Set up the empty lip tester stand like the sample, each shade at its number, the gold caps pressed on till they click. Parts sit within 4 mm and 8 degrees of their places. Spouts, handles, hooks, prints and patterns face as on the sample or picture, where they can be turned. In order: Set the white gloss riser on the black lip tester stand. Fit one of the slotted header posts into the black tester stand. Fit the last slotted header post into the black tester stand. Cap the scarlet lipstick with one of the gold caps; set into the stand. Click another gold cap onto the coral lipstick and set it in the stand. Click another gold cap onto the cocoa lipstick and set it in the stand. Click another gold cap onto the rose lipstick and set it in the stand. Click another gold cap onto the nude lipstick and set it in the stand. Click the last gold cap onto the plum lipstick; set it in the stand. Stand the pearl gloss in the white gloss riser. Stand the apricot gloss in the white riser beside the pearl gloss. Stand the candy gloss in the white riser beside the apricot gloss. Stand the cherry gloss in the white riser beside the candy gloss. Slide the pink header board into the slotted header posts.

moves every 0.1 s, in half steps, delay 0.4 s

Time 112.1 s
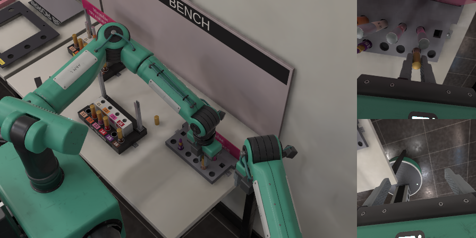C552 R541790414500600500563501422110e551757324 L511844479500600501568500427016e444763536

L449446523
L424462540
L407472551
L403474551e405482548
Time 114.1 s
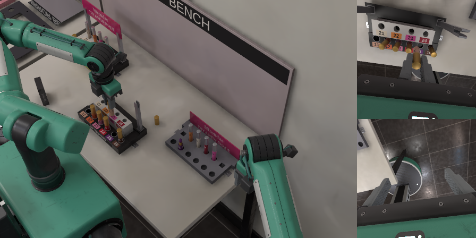C552 R542790414500600500563501422110e551757324 L429817522500600500568500427016e341764550

L452570547
L471584528
L487574513
L496552504
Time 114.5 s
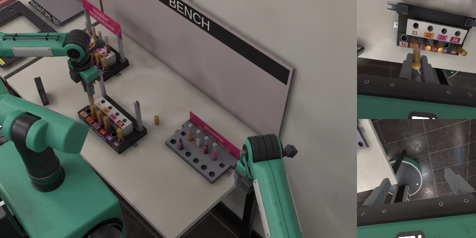C552 R541790414500600500563501422110e551757324 L413820536500600499568500427016e321775538

L497528499
hold
hold
hold
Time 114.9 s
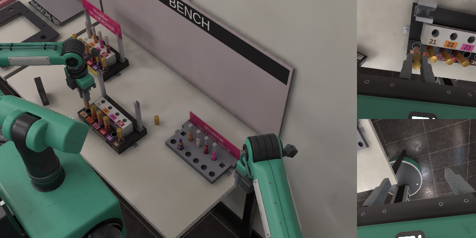C552 R542790414500600500563500422110e551757324 L409835540499600499568500427016e317777535

hold
hold
L501498497
L503498496
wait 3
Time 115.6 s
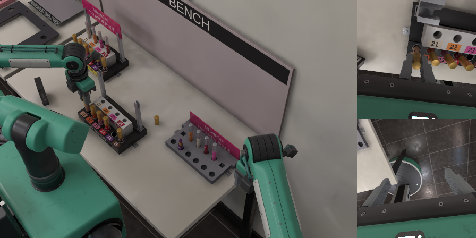C552 R542790414500600500563500422110e551757324 L409837540500600500568500427016e316777535

L499502498
L497506499
L497512499
L499516498
L499518498
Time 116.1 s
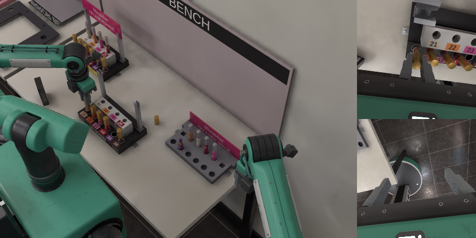C552 R542790414500600500563500422110e551757324 L409837540500600500568500427016e317777535

L499516498
L499508498
hold
hold
